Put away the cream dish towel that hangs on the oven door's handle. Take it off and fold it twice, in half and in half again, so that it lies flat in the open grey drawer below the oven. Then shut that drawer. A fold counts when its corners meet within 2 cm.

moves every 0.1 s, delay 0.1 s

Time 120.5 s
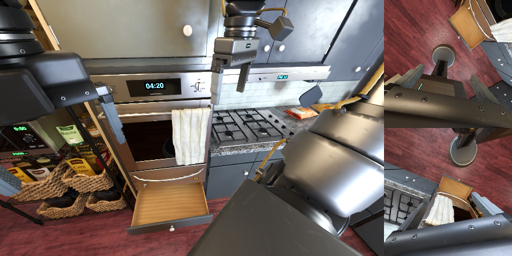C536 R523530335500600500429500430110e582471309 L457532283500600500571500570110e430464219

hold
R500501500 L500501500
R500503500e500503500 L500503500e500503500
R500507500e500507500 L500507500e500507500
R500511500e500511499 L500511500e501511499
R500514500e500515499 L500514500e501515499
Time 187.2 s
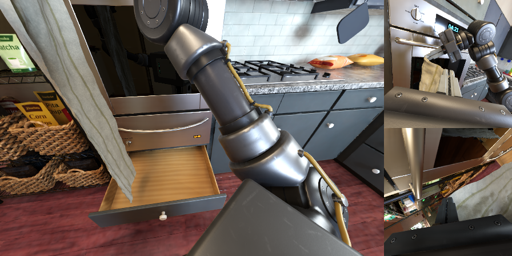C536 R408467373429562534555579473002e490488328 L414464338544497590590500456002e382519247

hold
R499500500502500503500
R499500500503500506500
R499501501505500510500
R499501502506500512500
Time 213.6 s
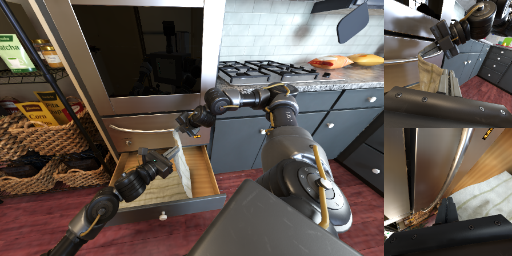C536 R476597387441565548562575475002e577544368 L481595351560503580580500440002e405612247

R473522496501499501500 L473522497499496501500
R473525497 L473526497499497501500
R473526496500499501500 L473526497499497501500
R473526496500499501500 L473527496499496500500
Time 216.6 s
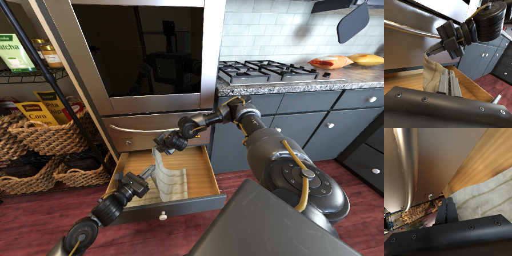C536 R447623383438562548561577479002e550558374 L453622348548508587587500452002e397620229

R537465504499501498500 L537462503501505500500
R536465504 L536463504502504499500
R536464505e536476490 L537463504502504499500
R536466504500501499500e535480489 L536464504501504499500
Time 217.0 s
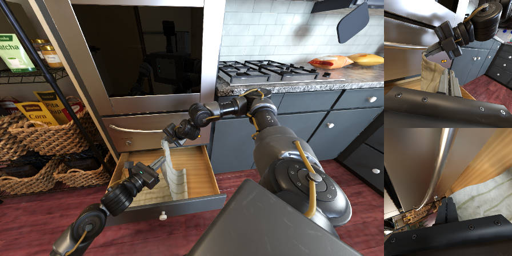C536 R463608385439563547561576478002e564550372 L468606349554506584584500446002e400617238

R533469503 L532467503501504500500
R524476502499501499500 L524475502501503500500
R514485502 L514485501501502499500
R500498500 L500497500500501499500e497496502
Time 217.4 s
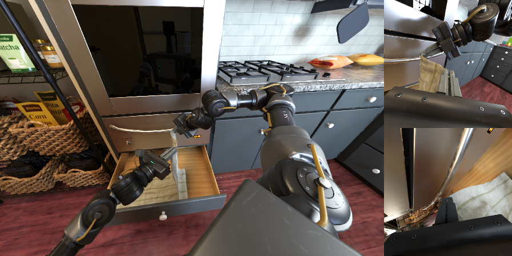C536 R474597386440564548562575477002e577545368 L480595351557504582582500443002e405613246

R489509499 L489508498500500500500
R479519497 L480519497499498501500
R475524496501499500500 L475525496499497500500
R473528495 L472528496499497500500
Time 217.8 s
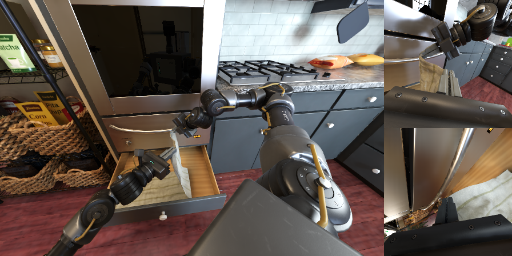C536 R474597386440564548562575476002e574545369 L479595351558504581582500442002e403613245

R472529495501499501500 L471529496499497501500
R471529495 L471529496499497501500
R471529495 L471529496499496501500
R471529496501499501500 L471529496499496500500
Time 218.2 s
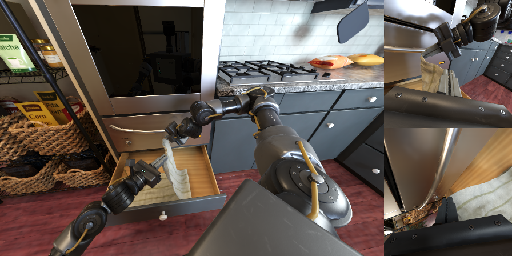C536 R462609384439564548562576478002e563550373 L468607349554506584584500446002e400617237

R471528495e471518504 L471529496499496500500
R472529495e471517504 L471530496499496501500
R472528495500499501500e472516502 L471528496499496501500
R474526496 L474526496499497501500
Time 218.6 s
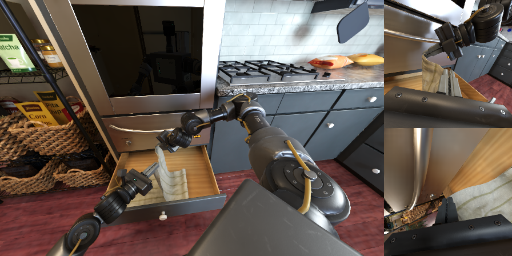C536 R451620383438563548561576479002e551557374 L456618347550507587587500450002e397620229

R478521497501499501500 L478522496499497500500
R484516497 L484516498
R490511498 L489510498500498500500
R495505499 L494505499
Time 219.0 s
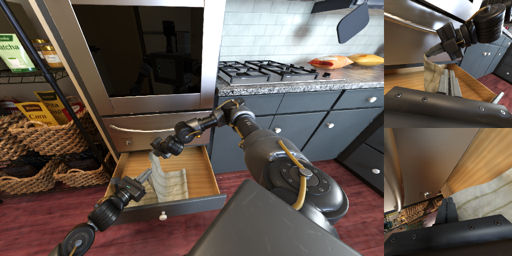C536 R442629381437562547561577480002e543563374 L448627346546508588589500453002e396622224

hold
hold
hold
hold
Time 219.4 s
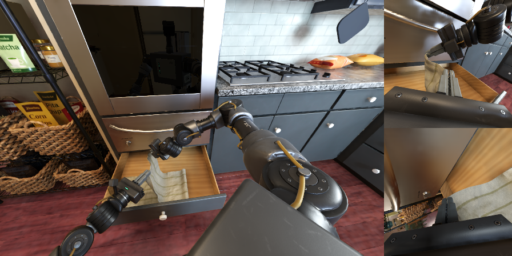C536 R441631381437562548561577480002e541564374 L446628346545509589589500454002e396623224

hold
hold
L500500500
hold
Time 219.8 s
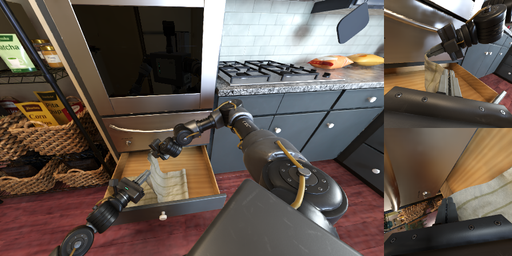C536 R441631381437562548561577480002e542564374 L446628346545509589589500454002e396622224

hold
R497502500500499500500 L497502500498499501500
R493505499 L494506499496498503500
R488511498500498500500 L487511499493497506500
R483515497500498500500 L483516498491496508500e487490500
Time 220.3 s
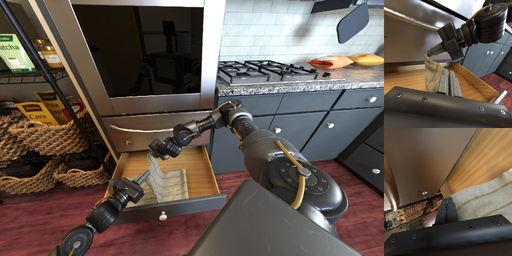C536 R440631381437562547561577480002e541565374 L445629346544511589589500455002e395622224

R478519497500497500500 L477520497488494511500
R474521497500497500500 L474523496486493512500
R473523497500497500500 L472524496485492512500
R473523497500497500500 L472524497484492512500
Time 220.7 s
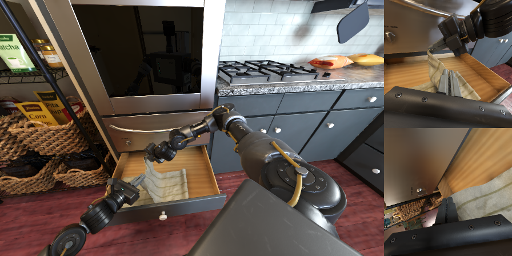C536 R432638380435562545561577482002e534570373 L438636344536529589592506461002e390618224

R474524496500497500500 L473525497483492512500
R474523496500497499500e473513492 L473524497483491511500
R475524496500497499500e473510492 L475524497483491509500
R476524497500496499500 L475524497483491508500
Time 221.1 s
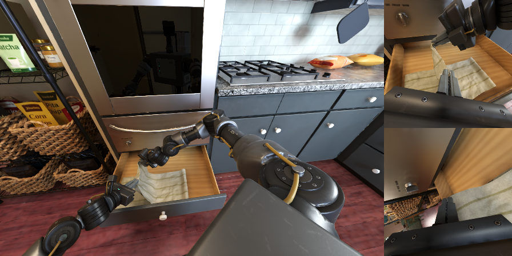C536 R423646379434562542562577484002e524576370 L428644343523549584594512468002e387613227

R477525497499496499500 L475524497482491508500
R477524497499497499500 L475524497482491508500
R477523496499497499500 L476524497483491507500
R478524496499497499500 L477523497483491506500
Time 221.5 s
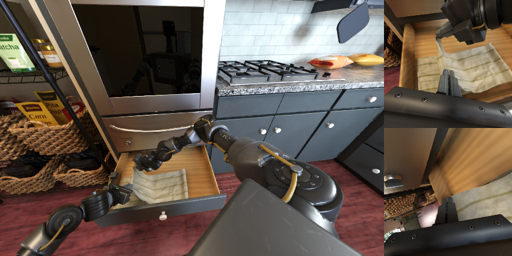C536 R412657377433563538564576487002e514580366 L418655342505571570596516477003e388608234

R479522498499497499500 L480521497485492505500
R480522498499497499500 L481519497486493504500
R482520498499498498500 L483518497488495502500
R483520497499498498500 L484517497489495501500
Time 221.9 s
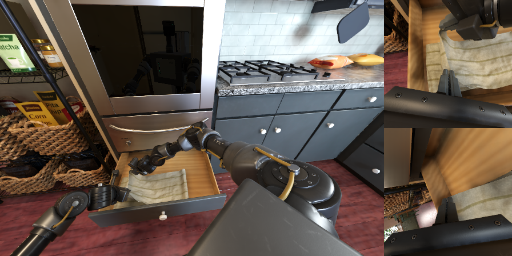C536 R404666376432565535565575488002e505586361 L409663341493584555597518484003e391605243

R484519498499498499500 L485515497490496500500
R484520498499498499500 L485516497490496500500
R485519498499498499500 L485516498490496500500
R484519497499498499500 L485516498490495500500
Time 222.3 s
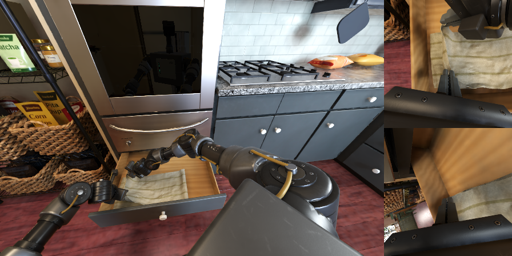C536 R398673376432567532567573489002e498591354 L403670340490590542598517487003e395602249

R486517498499499499500 L486513498491496500500
R487515498499499499500 L489511498492496500500
R490510499 L492508498494497500500
R494507500 L494505498496498500500
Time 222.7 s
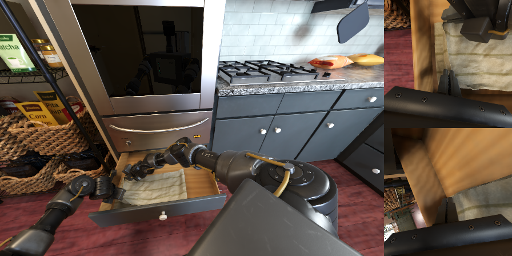C536 R392680375433568529568572489002e490596346 L398675339489595530598515490003e401597257

hold
R499501500 L499501500
hold
hold
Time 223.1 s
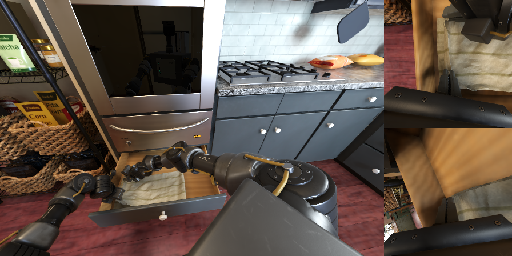C536 R390682374433568529568572489002e488598343 L397677339489596526599514491003e403596259

hold
R500500500500499500523 L500500499500500500522
R500500501
hold
hold
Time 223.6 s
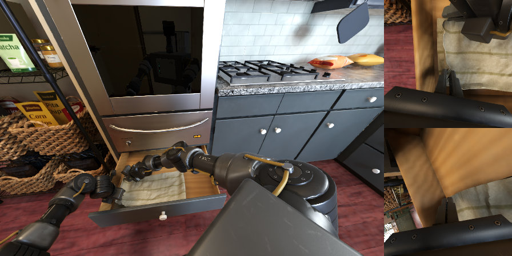C536 R390682375432568528568572490006e487598343 L397677338488596526599514491015e403596259

hold
hold
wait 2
R500499500 L500499500
R500498500 L500498501
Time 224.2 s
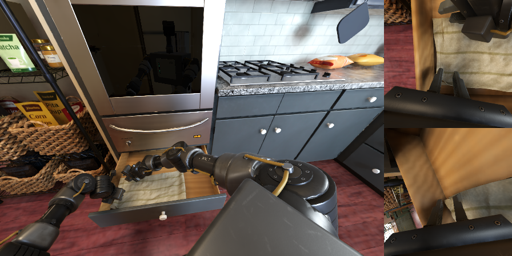C536 R390682375433568528569572490025e487598343 L397677338489596526599514491025e403596259

R502494500 L500494500
R505489500 L501488499
R509482500500500500520 L502480499
R512477498500500499500e516478525 L503473499e491489500
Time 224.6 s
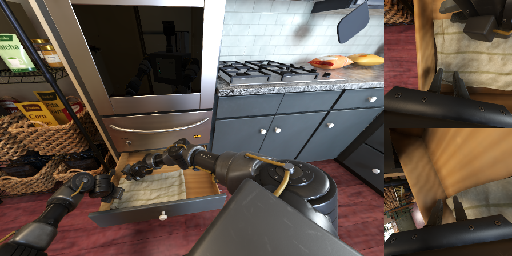C536 R391679375432568528568572490025e489597345 L397674338489596526599514491025e402596259

R515474497502498498500 L502470500499500500500
R519474495504495496500 L502471501498500500500
R523477494506491493500 L502473504496500499500
R527478494508489490500 L502474507495500498500
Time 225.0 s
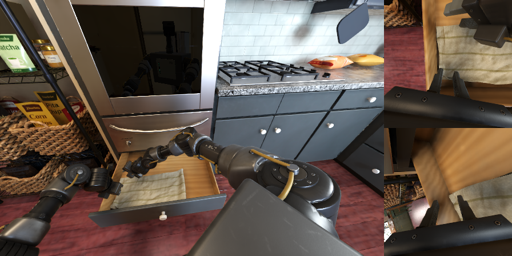C536 R398670373434569528571570495045e496588355 L398663339488596525599514491025e399591260

R528480494510487489500 L501475508495500497500
R529481494510486488500 L501476508495500497500
R529482494510486488500 L501476508495500498500
R528481494510487489500 L502477509495500498500
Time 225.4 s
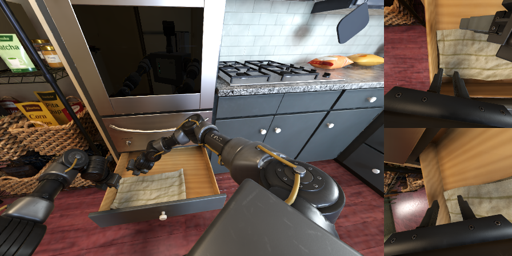C536 R407663371439574527579560513045e502577363 L398655341492598520599510490025e404581267

R524485495508489490500 L501480507495500499500
R517488496506491492500 L501485505496500499500e526471518
R510494498504495495500 L501492502e516484509
R504497499 L500498499
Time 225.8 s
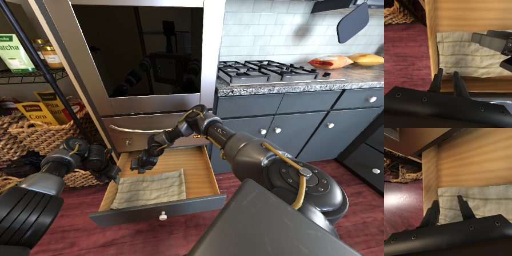C536 R417657369445579527582547532045e506568367 L398647344494599513599508489025e414567276

hold
hold
R500500500
R500501499500500500460 L499500500
R498502497499499500460e497499499 L498497500
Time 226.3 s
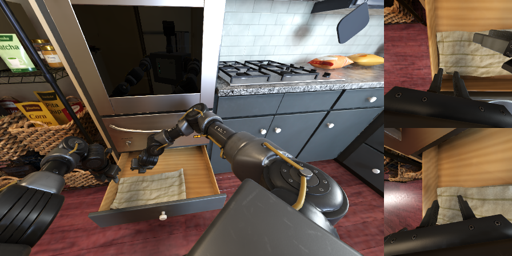C536 R417656369445579527582545534045e506567367 L399646344494599513599508489025e415566276

R494505493498499500460e493501497 L496492499e496497498
R489508488496500500466e489505494 L493485498e490496496
R486514483494500500500e486511492 L490480497e486494495
R482517478493500501500 L487474497500499499500e485490495
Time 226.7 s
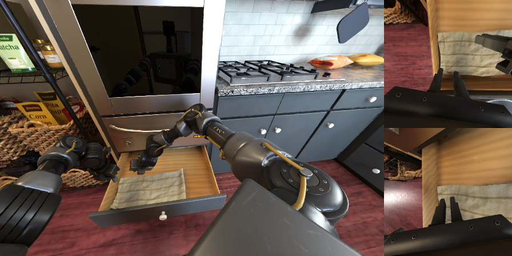C536 R416657367445580526582546533012e504567366 L398645344494599513599508489025e414565276

R479520475492499501500 L486471496e484489495
R478521472491499501500 L484469496e485487495
R477521473491499501500 L485470496e488487495
R478521475492500501500 L487474497e491488496
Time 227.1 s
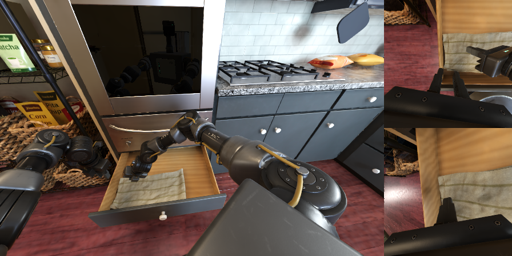C536 R409664359444581517582550529000e497574361 L393635343494599513599507490025e408561274

R480521477493500500500 L490479497e493491496
R480520479494500500500 L493487498499500500500e495493499
R481520482494500500500 L496492499
R482520484494500500500 L499497499
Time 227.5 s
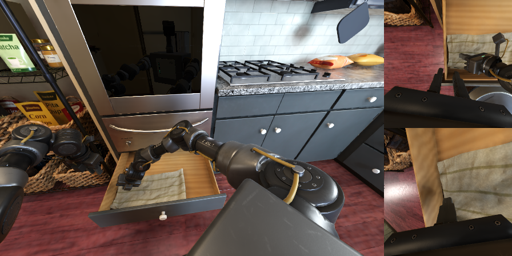C536 R400674348444583508582553524000e490581354 L388625341495599513599507490025e405558272

R483521485495500499500
R485520485495500499500
R486517485495500499500
R489514485494500499500
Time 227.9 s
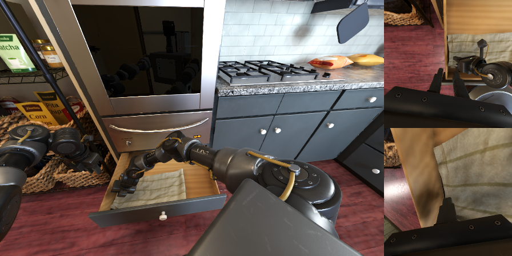C536 R393682342445583501582554520000e483588346 L387624341495599512599507490025e404557272

R493510485494500499500
R497506485494500499500
R500502484493500499500
R502501484492500499500
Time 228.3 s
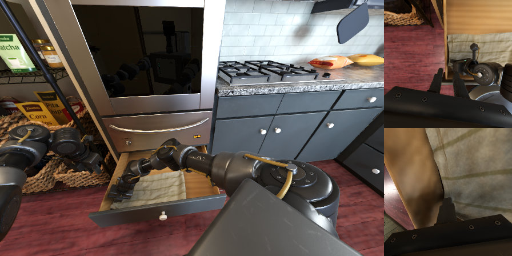C536 R390686337446584495583554515000e480592340 L387624341494599512599507490025e405557272

R503500484492500499500
R503500485491500499500
R502499487489500499500
R503499489487500500500
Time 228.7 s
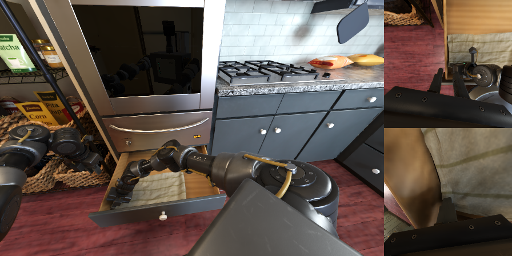C536 R391686331447584487583554510000e480593339 L387624341494599512599507490025e404557272

R502499490486501500500
R503499490486501500500
R502499491486500499500
R503497493488500499500
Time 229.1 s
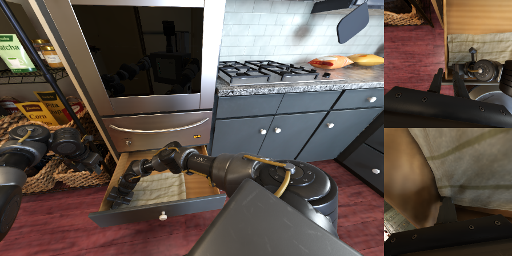C536 R392686327448580472584554499000e481595339 L387624341494599512599507490025e404557272

R503496495491500500500
R504492498495500500500
R505487501
R507481504501500500500
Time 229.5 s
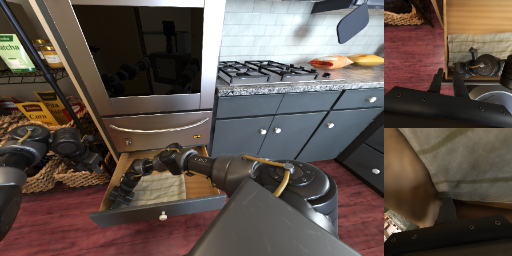C536 R393685324448576462584553492000e482596339 L387624341494599512599507490025e404557272

R510478507502500500500 L500499500
R516476511505499498500
R524477514507499496500
R533479518510498494500e522471530
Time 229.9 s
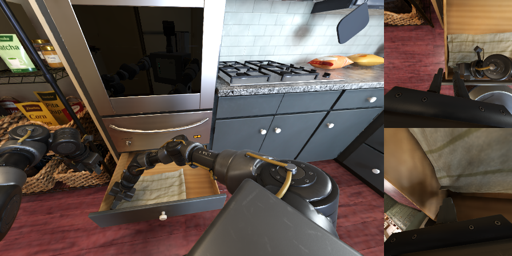C536 R397677327449578464585553494000e487591347 L387624341495599512599507490025e404557272

R541482521511498493500e524469530
R547484524513498492500
R548485524514498491500
R545486523513498491500
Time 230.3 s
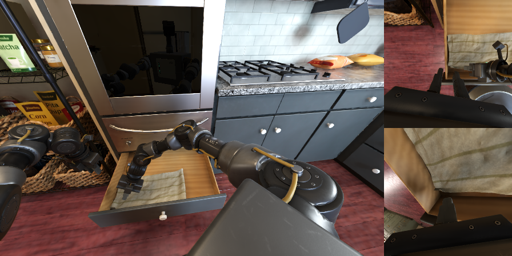C536 R411669335456586475589546503000e496579359 L387624341495599512599507490025e405557272

R538488520511498492500
R529492515508498494500
R519495510505498496500
R510497505503499498500
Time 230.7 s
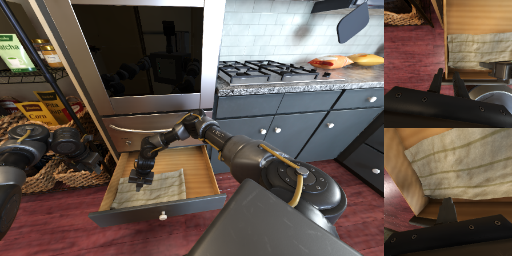C536 R425665342465593487592537510000e504571365 L387624341495599512599507490025e405557273

hold
hold
hold
R505502500500500499500
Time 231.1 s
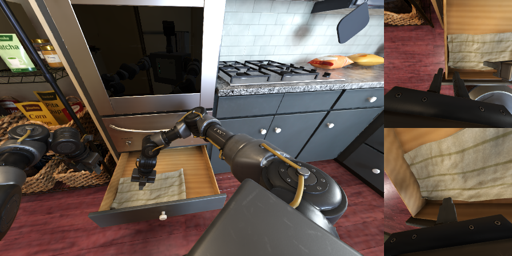C536 R429664344467594490593534513000e505570366 L387624341494599512599507490025e405557272

R511504501501500497500
R522507502502500495500
R530509503503500493500
R540513505504500492500
